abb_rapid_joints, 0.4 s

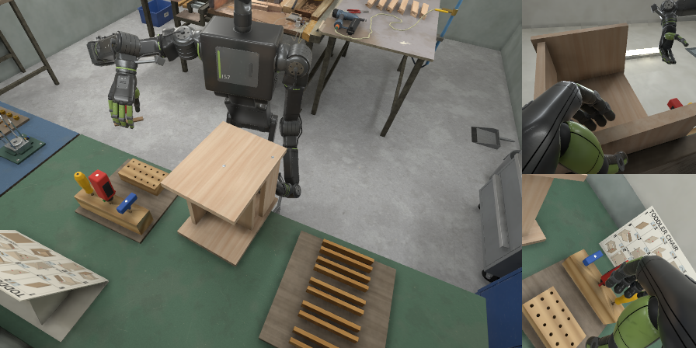R joints 68 70 -40 131 74 -93 41, 404 -279 1127, 2 -8 -100, 98 18 1, 68, tips 15 5 124, 21 88 126, 4 88 125, -13 88 121, -27 90 109. L joints -2 1 16 56 133 -97 -130, 370 136 812, 62 -79 -1, -1 1 -100, 42, tips 15 -19 124, 21 -75 125, 4 -75 125, -12 -76 122, -28 -78 109. Torso joints 459. Base. Camera 1073 265 1778, -63 -9 -77, -21 98 6
T_ROB_R: MoveAbsJ [68.2,70.4,-40.1,131.3,73.6,-93.2,40.6], vmax, fine, tool0;
T_ROB_R: g_MoveTo 67.7;
T_ROB_R: Set_thumb [15.0,5.4,124.4];
T_ROB_R: Set_index [20.5,88.2,125.7];
T_ROB_R: Set_middle [3.9,88.1,125.4];
T_ROB_R: Set_ring [-13.0,88.1,121.3];
T_ROB_R: Set_little [-27.4,90.0,108.6];
T_ROB_L: MoveAbsJ [-2.5,1.1,16.4,55.9,132.8,-96.9,-130.0], vmax, fine, tool0;
T_ROB_L: g_MoveTo 41.6;
T_ROB_L: Set_thumb [14.6,-18.7,124.2];
T_ROB_L: Set_index [20.7,-75.2,125.4];
T_ROB_L: Set_middle [4.2,-75.4,125.2];
T_ROB_L: Set_ring [-12.1,-75.9,121.5];
T_ROB_L: Set_little [-27.7,-77.8,109.0];
Set_torso [458.6];
Set_base [0.0,0.0,0.0];

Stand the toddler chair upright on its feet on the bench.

T_ROB_R: MoveAbsJ [68.3,70.4,-40.1,131.3,73.6,-93.3,40.7], vmax, fine, tool0;
T_ROB_R: Set_thumb [15.1,5.5,124.4];
T_ROB_R: Set_middle [3.9,88.2,125.4];
T_ROB_R: Set_ring [-13.0,88.2,121.3];
T_ROB_R: Set_little [-27.1,90.1,108.3];
T_ROB_L: MoveAbsJ [0.2,-1.1,15.3,53.9,130.9,-94.8,-131.6], vmax, fine, tool0;
T_ROB_L: g_MoveTo 41.8;
T_ROB_L: Set_thumb [14.6,-18.4,124.3];
T_ROB_L: Set_index [20.7,-75.8,125.2];
T_ROB_L: Set_middle [4.2,-75.0,124.5];
T_ROB_L: Set_ring [-12.1,-75.7,121.5];
T_ROB_L: Set_little [-27.6,-77.2,108.9];
Set_base [0.0,-0.1,0.0];
